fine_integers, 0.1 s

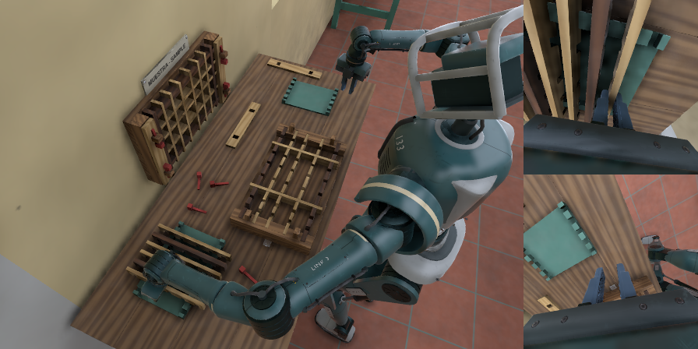R 421 -339 172, 0 0 -100, -100 1 0, 22. L 477 586 45, 25 6 -97, -23 97 0, 9. Base. Camera 59 678 1039, 35 -47 -81, -79 -61 1
42059,-33946,17181,22075,-22285,20,2227,47652,58614,4473,-3345,28647,404,918,0,0,0

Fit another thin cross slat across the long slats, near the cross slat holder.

42034,-33976,17193,22078,-22289,19,2227,47534,58280,9473,-2970,28686,355,23,-7,-23,4
